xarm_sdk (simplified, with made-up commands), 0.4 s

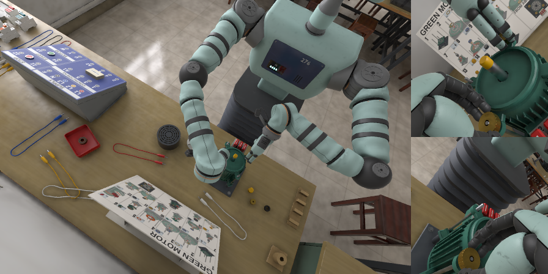R 467 -41 975, 0 0 -100, -97 25 0, 23, tips 12 21 104, 21 57 105, 5 57 105. L 369 54 975, 0 0 -100, -100 -1 0, 23, tips 13 -21 105, 20 -57 105, 6 -56 106. Base. Camera 748 -42 1659, -44 -12 -89, -51 84 15
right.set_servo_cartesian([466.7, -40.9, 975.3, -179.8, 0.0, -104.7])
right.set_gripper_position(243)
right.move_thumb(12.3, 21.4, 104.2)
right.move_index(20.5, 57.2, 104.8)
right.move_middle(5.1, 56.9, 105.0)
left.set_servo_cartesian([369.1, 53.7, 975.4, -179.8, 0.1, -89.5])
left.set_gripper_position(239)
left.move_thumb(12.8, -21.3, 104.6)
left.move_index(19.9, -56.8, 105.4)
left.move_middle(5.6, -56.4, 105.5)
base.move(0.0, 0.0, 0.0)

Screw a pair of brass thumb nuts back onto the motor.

right.set_servo_cartesian([466.0, -41.2, 974.2, -179.9, 0.0, -111.2])
right.set_gripper_position(29)
right.move_thumb(14.5, 40.6, 98.2)
right.move_index(18.9, 48.1, 102.8)
right.move_middle(5.0, 49.1, 101.7)
left.set_servo_cartesian([368.5, 53.2, 974.7, -180.4, 0.1, -96.0])
left.set_gripper_position(41)
left.move_thumb(13.8, -37.7, 100.0)
left.move_index(18.9, -50.3, 103.3)
left.move_middle(4.6, -49.0, 102.8)
base.move(0.1, 0.0, 0.0)
